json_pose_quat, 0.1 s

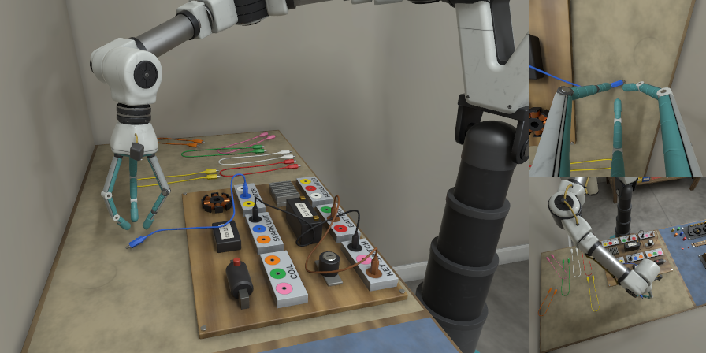R 647 -321 43, 14 4 -99, 74 -67 8, 28, tips 0 -22 200, 15 9 199, -19 11 200. Base. Camera 785 384 474, -48 -76 -44, -85 53 0
{"arm": {"position": [0.647, -0.321, 0.043], "rotation": [0.010, 0.912, 0.404, 0.074], "gripper": 0.028, "thumb": [0.000, -0.022, 0.200], "index": [0.015, 0.009, 0.199], "middle": [-0.019, 0.011, 0.200]}, "base": [0.000, 0.000, 0.000]}

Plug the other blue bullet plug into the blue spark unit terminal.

{"arm": {"position": [0.646, -0.321, 0.040], "rotation": [0.007, 0.908, 0.413, 0.073], "index": [0.016, 0.009, 0.200], "middle": [-0.020, 0.011, 0.200]}}
